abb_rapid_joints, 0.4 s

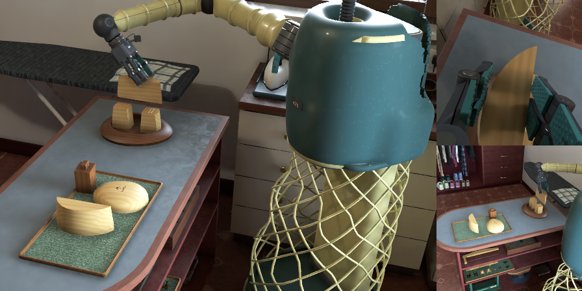R joints 119 86 57 100 126 107 -119, 508 -559 1007, -46 45 -76, 69 72 1, 48. Torso joints 654. Base. Camera 1284 1393 1917, -43 -75 -50, -88 47 5
MoveAbsJ [119.4,85.7,57.0,100.1,126.1,106.7,-118.6], vmax, fine, tool0;
g_MoveTo 48.4;
Set_torso [653.8];
Set_base [0.0,0.0,0.0];

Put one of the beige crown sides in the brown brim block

MoveAbsJ [115.8,84.8,53.6,99.5,124.0,101.7,-122.8], vmax, fine, tool0;
g_MoveTo 38.7;
